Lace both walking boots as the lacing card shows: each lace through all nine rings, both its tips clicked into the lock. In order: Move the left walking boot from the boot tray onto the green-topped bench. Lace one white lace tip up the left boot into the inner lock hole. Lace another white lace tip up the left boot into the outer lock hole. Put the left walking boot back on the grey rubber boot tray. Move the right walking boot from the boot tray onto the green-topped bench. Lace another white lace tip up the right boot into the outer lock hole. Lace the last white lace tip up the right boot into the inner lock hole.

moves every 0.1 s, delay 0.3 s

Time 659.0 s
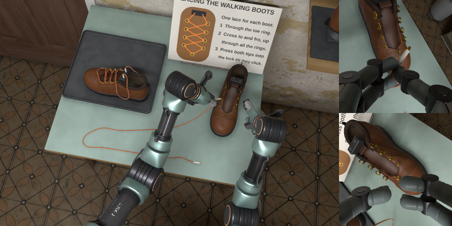C568 R572789363497585552539549422008t500487629i512512631m488512630e556792275 L539787376550585515565474429000t500505647i512494648m488496648e481783309

R500500499 L500500499
R500504499e501504500 L500504499e500504501
R500512499e501512501 L500512499e500511501
R500520499e501520500 L499520499e499519501
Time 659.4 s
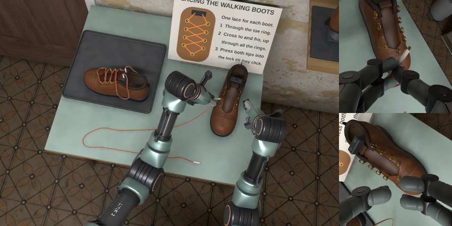C568 R572789363498585552539549422008t500487629i512512631m488512630e556792275 L539787376550585515565474429000t500505647i512494648m488496648e481783309

R500525499e500524499 L499525499e499523500
R499526499e500524499 L499526499e499524499
R499523499e500522500 L500523499e500522500
R499520499e501520501 L500519499e500519501
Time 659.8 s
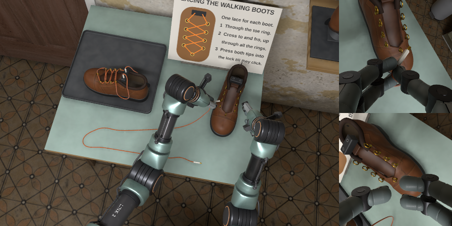C568 R572796363498585552539549422008t500487629i512512631m488512630e556799275 L539794376550585515565474429000t500505647i512494648m488496648e481790309

R500519499e501520501 L500519498e500520501
R500520499e501521501 L500520498e500521501
R500518499e502520501 L500519499e500520502
R500514499e502517502 L499514499e500516503
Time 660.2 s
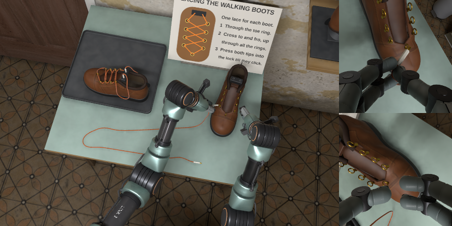C568 R572806363498585552539549422008t500487629i512512631m488512630e556809275 L539804376550585515565474429000t500505647i512494648m488496648e481800309

R500506499 L499506499
hold
hold
hold
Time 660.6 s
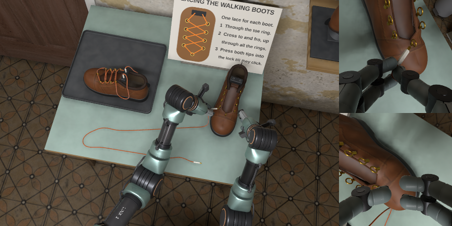C568 R572812363497585552539549422008t500487629i512512631m488512630e556816276 L539810376550585515565474429000t500504647i512494648m488496648e481807309

hold
R498503502499498507500 L503502499501503503500
R496506505498496515500 L507504499502507507500
R498507506497495524500 L512508499504510510500
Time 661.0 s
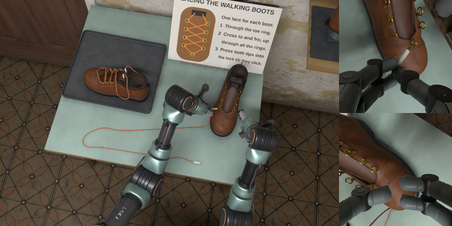C568 R572812363498585552539549422008t500487629i512512631m488512630e556815275 L539810376550585515565474429000t500504647i512494648m488496648e481806309

R498507505497495529500 L514513499504511512500
R500503503497497525500 L512516499503509509500
R500500501498498518500 L508515499502505505500
L504510500
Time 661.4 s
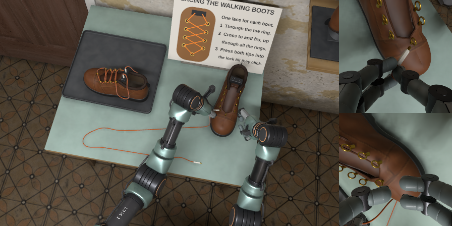C568 R570815365474583550530556423008t500487629i512512631m488512630e564814275 L542813376542589514559484421000t500504647i512494648m488496648e484803309

L502506499
hold
hold
hold
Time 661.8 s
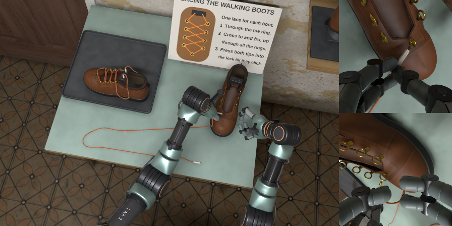C568 R570815366456576548520560423008t500487629i512512631m488512630e573812274 L546819376537592513555490417000t500504647i512494648m488496648e487801308

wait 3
R498499498
hold
R499499499
hold
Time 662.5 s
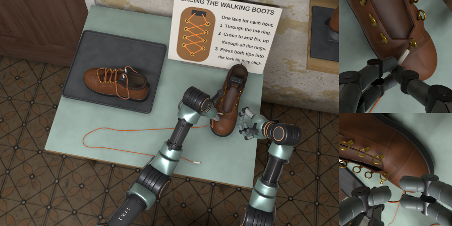C568 R570815366456576548520560423008t500487629i512512631m488512630e573813274 L546819376537592513555490417000t500504647i512494648m488496648e487802307

L500499499
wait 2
L500499499499499499500
L501500499
L504501499499499500500
L507501499
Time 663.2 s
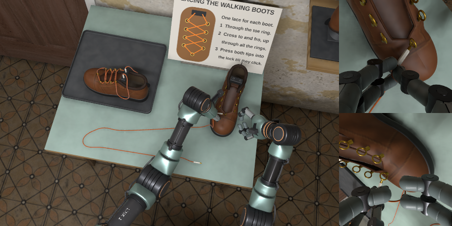C568 R570815366456576548520560423008t500487629i512512631m488512630e573813274 L546819376537592513555490417000t500504647i512494648m488496648e487801307

L509502499
L509503499
L509503499
L509502499
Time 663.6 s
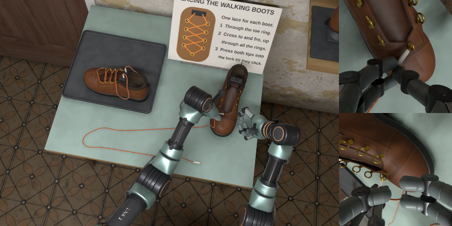C568 R570815366456576548520560423008t500487629i512512631m488512630e573813274 L548820376537592512556488418000t500504647i512494648m488496648e487800308

L507501499
L505500499
hold
hold
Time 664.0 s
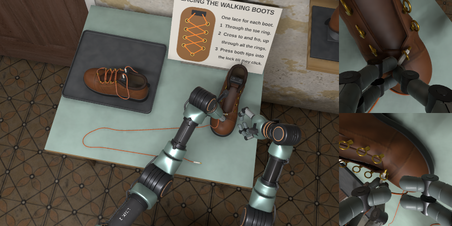C568 R570815366456576548520560423008t500487629i512512631m488512630e573813274 L552821376537592512556488418000t500504647i512494648m488496648e489797307

hold
hold
hold
Lt500497498i500504498m500502499
Lt500504499i500498498m500496499
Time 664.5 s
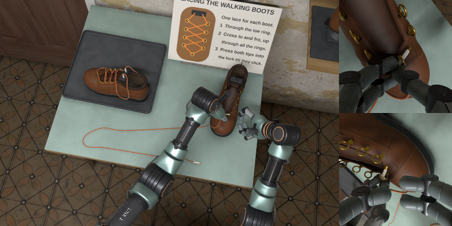C568 R570815366456576548520560423008t500487629i512512631m488512630e573813274 L553822376537592512556488418000t500504647i512494648m488496648e489797307

Lt500508499i500495498m500492499
Lt500509499i500494499m500492499
Lt500507500i500494500
Lt500503500i500497500
Li500499500
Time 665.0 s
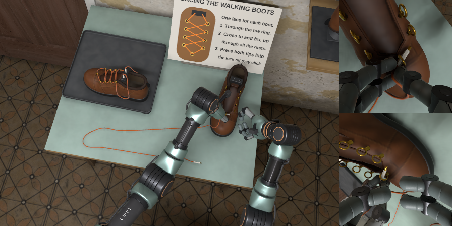C568 R570815366456576548520560423008t500487629i512512631m488512630e573813274 L553822376537592512556488418000t500508646i512492647m488493647e489797307

Lt500499500
L498497498
L496495498
L494491498500500499500
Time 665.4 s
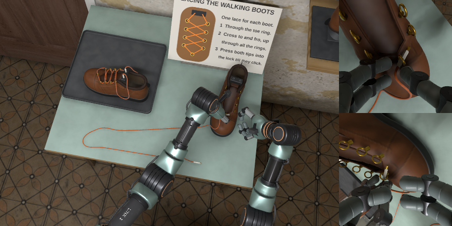C568 R570815366456576548520560423008t500487629i512512631m488512630e573813274 L553822376537592512556488418009t500514646i512487647m488488646e489797307

R499499499 L492488499498500498500t500505500i500496500m500496500
R497501502498500497500 L489486502494500494500t500513500i500488500m500487500
R494503506496500492500 L487485506490501489500t500513500i500487500m500487500
R489507512494501485500 L484485511486501484500
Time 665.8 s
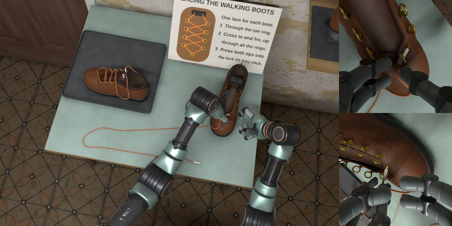C568 R570815366456576548520560423008t500487629i512512631m488512630e573813274 L552819375538592512556488418009t500513645i512487647m488488646e488797308

R485510515492501480500 L483486514483501481500t500504500
R484510516490501478500 L485487513484501482500
R486509515491500479500 L487489509487501485500
R490506510494500485500 L493494503492500491500
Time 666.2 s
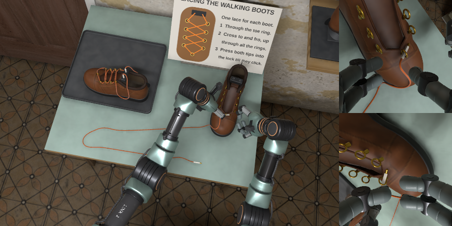C568 R568818369467585542527551419008t500487629i512512631m488512630e565806279 L547814379552585497552466422034t500526646i512475647m488475646e479790316

R495503504497500491500 L497496500
R498500501499501496500 L500498498499500499500
R500500499
hold
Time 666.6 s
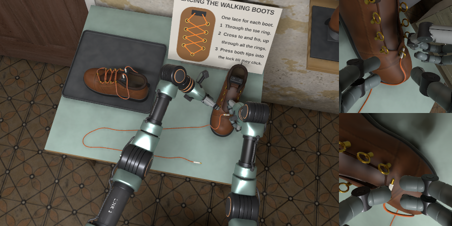C568 R563822375488594531537533413008t500487629i512512631m488512630e558797283 L544810383565574483543445429036t500527646i512474647m488474646e473782321

hold
hold
hold
hold
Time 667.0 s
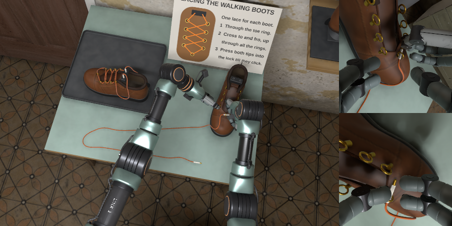C568 R563823375492595530538531413008t500487629i512512631m488512630e557795284 L544810383566573482543444429036t500527646i512474647m488474646e473779321

R501499498
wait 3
R501499498 B500501500
R503499498 B500503500
R505499497 B500505500
R506499496 B500507500
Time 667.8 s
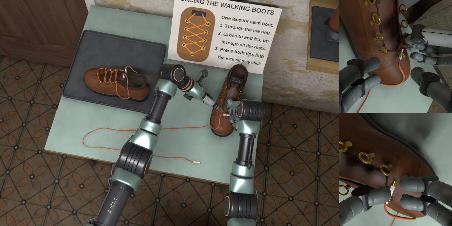C568 R563823375492595530538531413008t500487629i512512631m488512630e557796284 L544810383566573482543444429036t500527646i512474647m488474646e473779321

R508499495 B500510500
R510499495 B500512500
R511498495 B500513500
R513498494 B500515500
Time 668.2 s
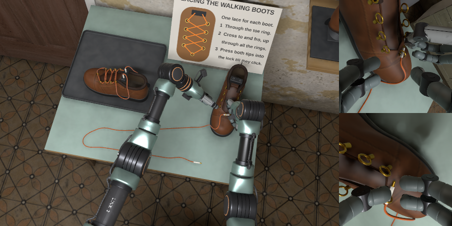C568 R564823375492595530538531413008t500487629i512512631m488512630e556797284 L542810384566573482543444429036t500527646i512474647m488474646e470779322

R515499494 B500516500
R514499494 B500516500
R515499494 B500516500
R514499494 B501515500
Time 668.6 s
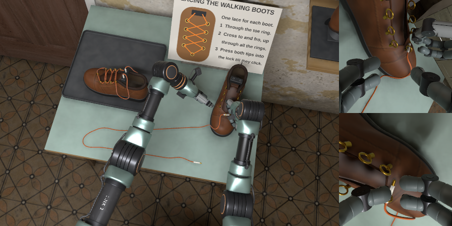C568 R563822375492595530538531413008t500487629i512512631m488512630e554798285 L537810385566573482543444429036t500527646i512474647m488474646e466779324

R514500494 B501515501
R512499495 B500513501
R511499495 B500512500
R509498495 B500510500
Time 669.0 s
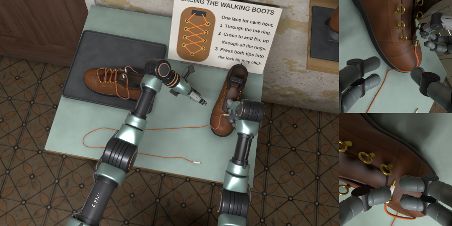C568 R563822375492595530538531413008t500487629i512512631m488512630e551800287 L531810388566573482543444429036t500527646i512474647m488474646e460779326

R508499496 B500508500
R505499497 B500505500
B500503500
R501499498
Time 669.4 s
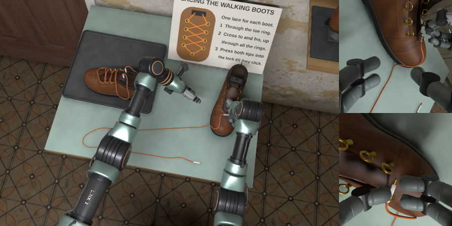C568 R563822375492595530538531413008t500487629i512512631m488512630e549801288 L526810390566573482543444429036t500527646i512474647m488474646e455779328

hold
L499499497
hold
hold
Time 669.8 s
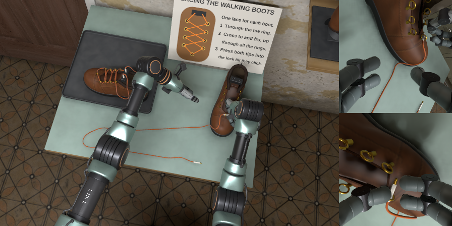C568 R563823375492595530538531413008t500487629i512512631m488512630e549801288 L525810390566573482543444429036t500527646i512474647m488474646e454779328

R500500500499497499500
R500501501498493498500
R500501502497489497500
R499502502497487496500
R499504502498488496500
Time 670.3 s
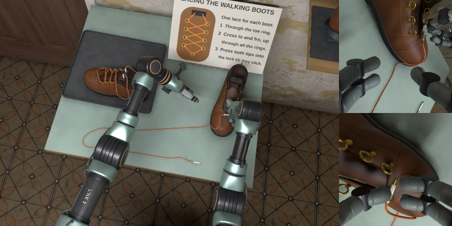C568 R563823376492595530539530413008t500487629i512512631m488512630e549800288 L525810390566573482543444429036t500527646i512474647m488474646e454779328

R499506502499492497500
R499506501
R499505500500499500500
hold
